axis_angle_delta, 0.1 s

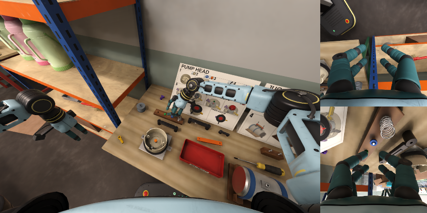R 519 -66 76, -4 45 -89, -100 -10 0, 23, tips 19 -20 131, 19 19 131, -19 19 131, -19 -19 131. L 357 387 125, 0 0 -100, 49 87 0, 32, tips 19 24 131, 19 -24 131, -19 -24 131, -19 24 131. Base. Camera 130 1 598, 63 0 -77, 0 -100 0

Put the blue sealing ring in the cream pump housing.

right position: 0.0 0.0 -1.1; gripper: 2.4; thumb: 0.0 0.0 -0.1; index: 0.0 0.0 0.0; middle: 0.0 0.0 0.0; ring: 0.0 0.0 0.0
left position: 0.0 0.0 0.0; gripper: 3.2; thumb: 0.0 0.0 0.0; index: 0.0 0.0 0.0; middle: 0.0 0.0 0.0; ring: 0.0 0.0 0.0
base: 0.0 0.0 0.0
